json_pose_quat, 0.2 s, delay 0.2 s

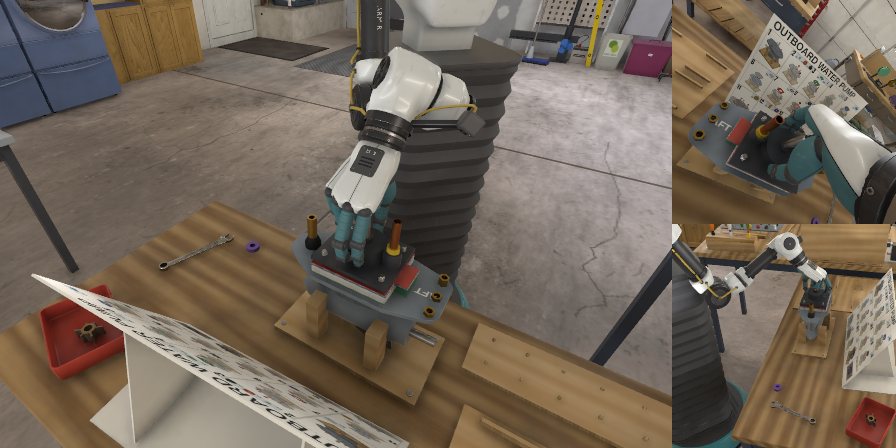R 504 -326 218, 0 0 -100, 70 -72 0, 54, tips 15 12 125, 24 80 125, 6 81 125, -10 43 55, -22 42 51. Base. Camera 891 -458 562, -77 18 -61, 21 98 1
{"arm": {"position": [0.504, -0.326, 0.218], "rotation": [0.000, -0.926, -0.377, 0.001], "gripper": 0.054, "thumb": [0.015, 0.012, 0.125], "index": [0.024, 0.080, 0.125], "middle": [0.006, 0.081, 0.125], "ring": [-0.010, 0.043, 0.055], "little": [-0.022, 0.042, 0.051]}, "base": [0.000, 0.000, 0.000]}

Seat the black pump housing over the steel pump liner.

{"arm": {"position": [0.504, -0.326, 0.213], "rotation": [0.000, -0.926, -0.377, 0.000], "gripper": 0.039, "thumb": [0.016, 0.040, 0.119], "index": [0.023, 0.065, 0.123], "middle": [0.006, 0.067, 0.122], "ring": [-0.010, 0.044, 0.055]}}
